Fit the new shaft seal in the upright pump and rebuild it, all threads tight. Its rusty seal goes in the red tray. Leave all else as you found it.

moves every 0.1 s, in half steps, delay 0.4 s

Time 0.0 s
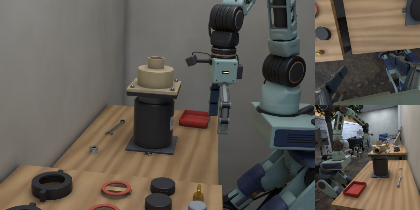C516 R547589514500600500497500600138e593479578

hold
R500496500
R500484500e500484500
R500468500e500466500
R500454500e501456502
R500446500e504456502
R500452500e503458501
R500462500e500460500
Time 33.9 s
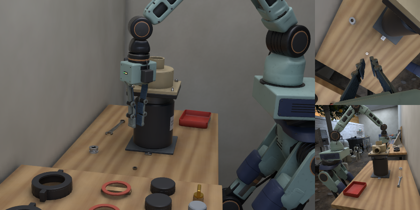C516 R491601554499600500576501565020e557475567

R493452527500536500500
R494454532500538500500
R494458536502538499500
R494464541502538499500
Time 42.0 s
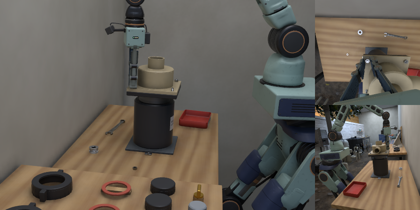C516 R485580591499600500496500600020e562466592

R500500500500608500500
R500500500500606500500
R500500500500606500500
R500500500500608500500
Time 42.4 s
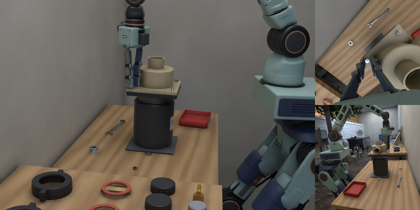C516 R485581591499600500569501572020e562466587

R500500500500606500500
R500500500500608500500
R500500500500606500500
R500500500500608500500
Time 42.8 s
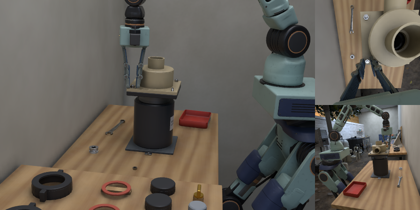C516 R485581591499600500600501501020e562467581

R500500500500606500500
R500500500500582500500
R500500500500540500500
R500500500
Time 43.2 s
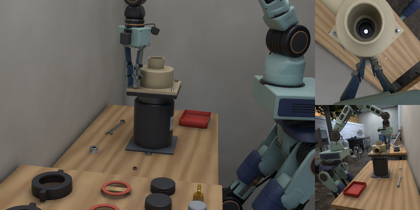C516 R486581591500600500569500428020e562469575

hold
hold
R500500500500498500480
hold
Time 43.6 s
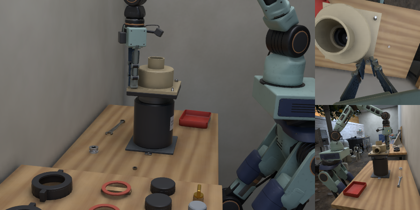C516 R485581591500600500528500404020e561470571

R500500500500500500500
hold
hold
hold
R500500500500476500500
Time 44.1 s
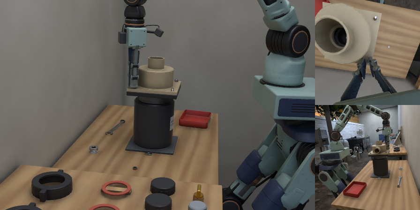C516 R486581591500600500529500404013e561470571

R500500500500434500500
R500500500500402500500
R500500500500392500500
R500500500500394500500
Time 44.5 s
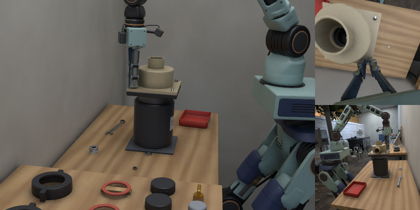C516 R486581591500600500530500405012e561470571

R500500500500394500500
R500500500500394500500
R502500499500392500500
R502500499499394498500
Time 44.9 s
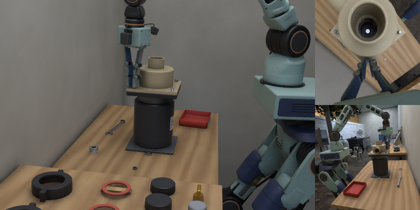C516 R485581591500600500585500448012e562469576

R502500499499394498500
R502500499499394498500
R502500499500392500500
R503500501500394500500
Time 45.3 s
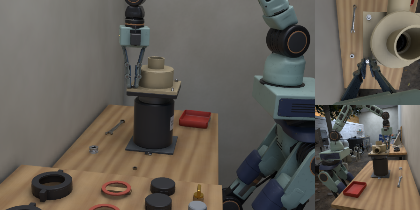C516 R485580591499600500597501525012e562467582

R503500501499394498500
R503500501501394497500
R503500501502392499500
R503500501500394500500
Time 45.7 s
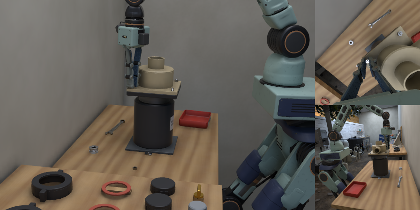C516 R485580591499600500549501587012e562466588

R503500501499392498500
R503500501499392498500
R503500501500392500500
R503500501500392500500
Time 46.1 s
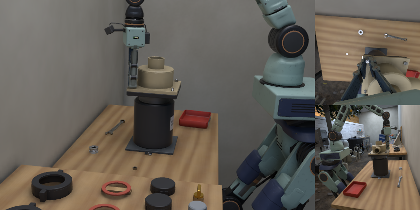C516 R485580591499600500471500596012e562466593

R503500501502392499500
R501500502502392499500e497502518
R501500502499394498500
R501500502499394498500
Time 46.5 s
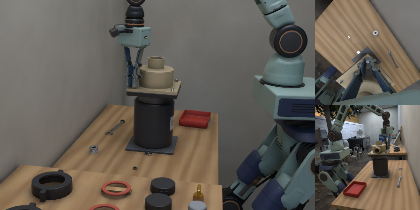C516 R485580591499600500411499546012e562466598

R501500502500392500500
R501500502500416500510
R501500502500460500508
hold
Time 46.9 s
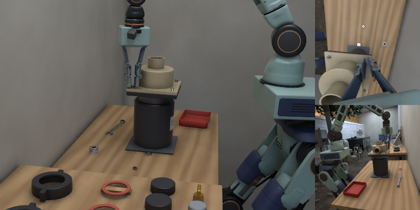C516 R485580591500600499405500468012e561467603

hold
R499500498500526500500
R499500498500568500500
R500500500500596500500
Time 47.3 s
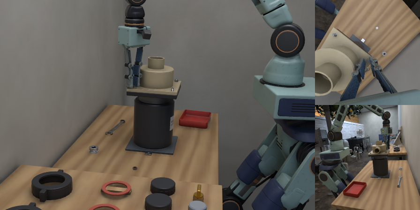C516 R486580592500600500432500427020e561468607

R500500500500604500500
R500500500500608500500
R500500500500610500500
R500500500500606500500
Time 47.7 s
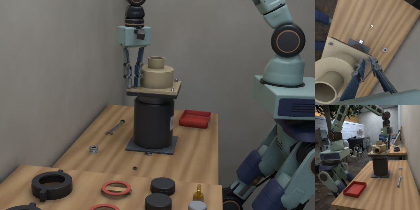C516 R486580591500600500412500453020e561467606

R500500500500604500500
R500500500500606500500
R500500500500608500500
R500500500500608500500
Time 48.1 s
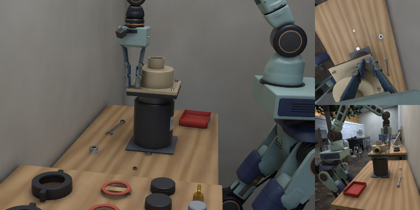C516 R486580591500600499405500532020e561466600

R500500500500606500500
R500500500502608499500
R500500500500606500500
R500500500500608500500
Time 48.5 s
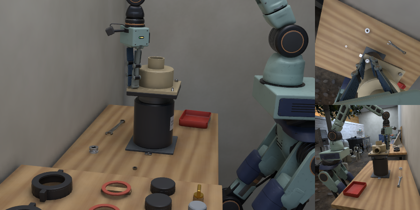C516 R485580591499600499457500590020e562466595

R500498500500606500500
R500500500500606500500
R500500500500608500500
R500500500500608500500
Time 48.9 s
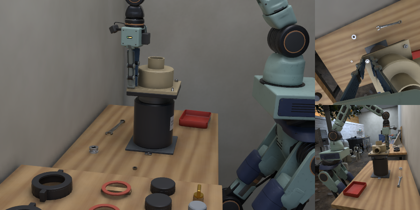C516 R485580591499600500535501593020e562466589

R500500500500608500500
R500500500500606500500
R500500500500606500500
R500500500500606500500
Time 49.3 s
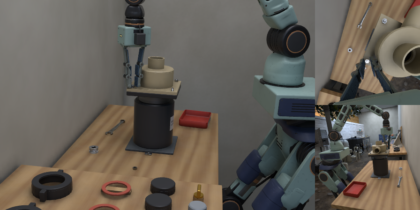C516 R486580591500600500592500540020e562467584

R500500500500608500500
R500500500500608500500
R500500500500606500500
R500500500502584499500
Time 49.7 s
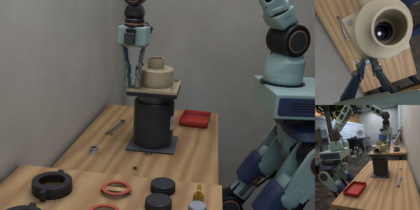C516 R485580591500600499592500462020e562468579

R500502500502540499500
hold
hold
hold
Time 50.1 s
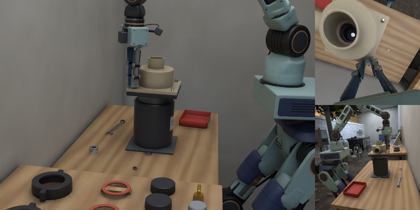C516 R485580591500600499538500407020e561469572

R500500500500500500480
hold
hold
hold
hold
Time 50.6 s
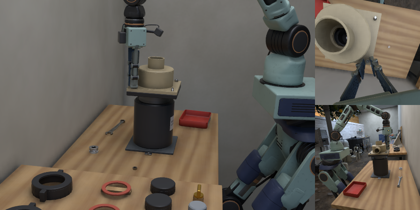C516 R485580591500600500529500404020e561470571

hold
R500498500500476500500
R500498500500432500500
R500498500500404500500
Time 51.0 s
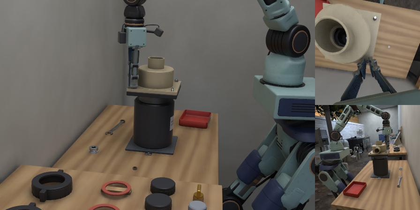C516 R486580591500600500528500404012e561470571

R500498500500394500500
R500498500498394501500
R500498500497392499500
R500498500499392498500
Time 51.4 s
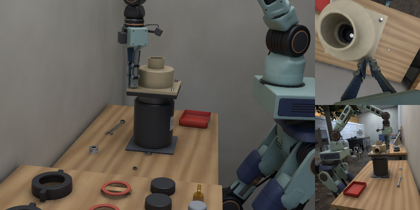C516 R485580591500600500549500413012e561470572

R502500499500392500500
R502500499500392500500
R502500499499392498500
R502500499499392498500
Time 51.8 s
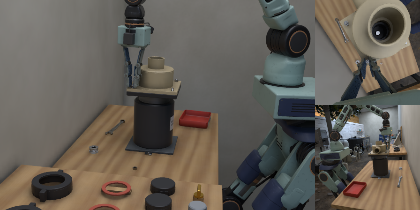C516 R485580591500600500597500475012e562468579

R502500499500394500500
R503500501500394500500
R503500501499394498500
R503500501499392498500
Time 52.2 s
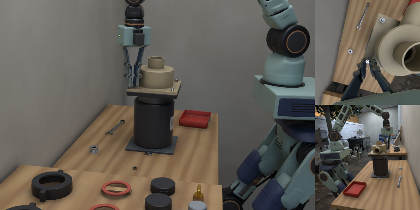C516 R485580591500600500585500553012e562467585

R503500501499392498500
R503500501502392499500
R503500501502394499500
R503500501499394498500
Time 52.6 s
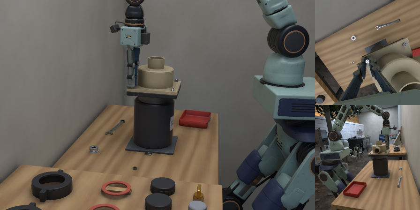C516 R485580591499600500521500598012e562466590

R504500502499394498500
R504500502500392500500e499502517
R504500502500394500500
R501500502502394499500
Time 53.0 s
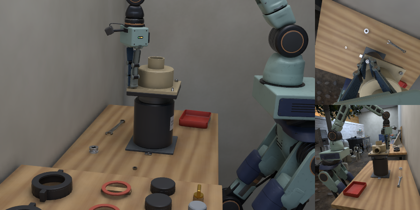C516 R485580591499600500443500582012e562466595

R501500502502394499500
R501500502500394500500
R501500502500396500500
R501500502500416500510
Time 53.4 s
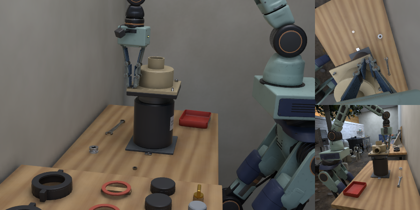C516 R485580591499600499401499516012e562466600

R501500502500460500508
hold
hold
R500500500500526500500
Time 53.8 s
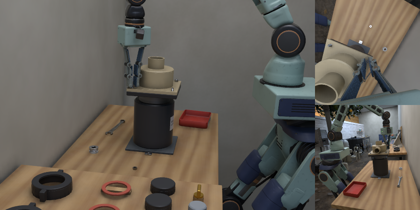C516 R485580591499600500420500440012e561467605

R500500500500568500500
R500500500500596500500
R499498498500608500500
R499500498500608500500
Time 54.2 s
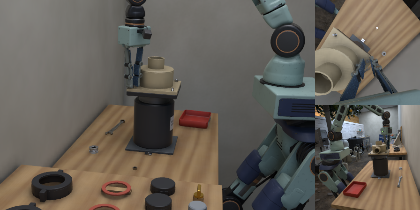C516 R486580591499600500432500427020e561467607

R500500500500608500500
R500500500500606500500
R500500500500608500500
R500500500500608500500
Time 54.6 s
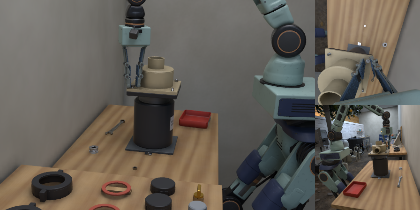C516 R486580591500600500402500481020e561467602

R500500500500606500500
R500500500500606500500
R500500500500608500500
R500498500500608500500
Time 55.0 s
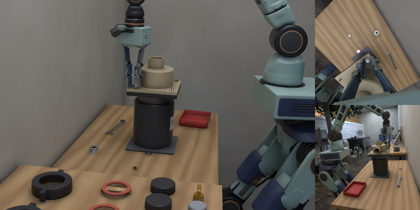C516 R486580591500600500419500559020e562466597

R500500500500606500500
R498500501500606500500
R500500500500606500500
R500500500500608500500
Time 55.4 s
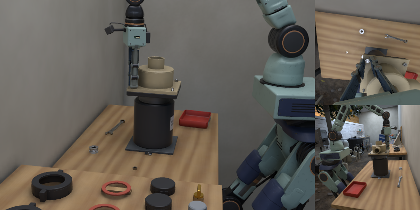C516 R486580591500600499486500599020e562466592

R501500502502608499500
R500500500502606499500
R500500500500606500500
R500500500500606500500
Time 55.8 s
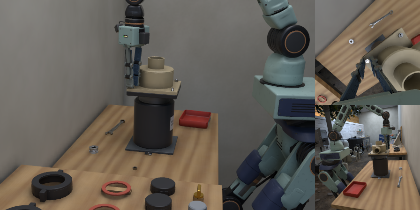C516 R485580591500600499561501579020e562466587

R500500500500608500500
R500500500501608502500
R500500500500606500500
R500500500500606500500
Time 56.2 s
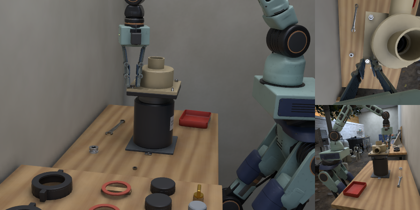C516 R485580591500600500599500511020e562467581

R500500500500608500500
R502500499500582500500
R500500500500540500500
R498500501500510500500
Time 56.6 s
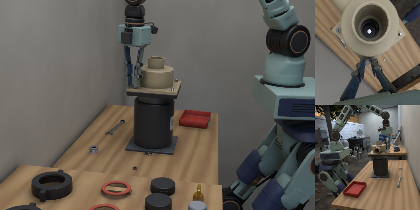C516 R486580591500600499577500436020e562469575

R500500500
hold
R500500500500500500480
hold
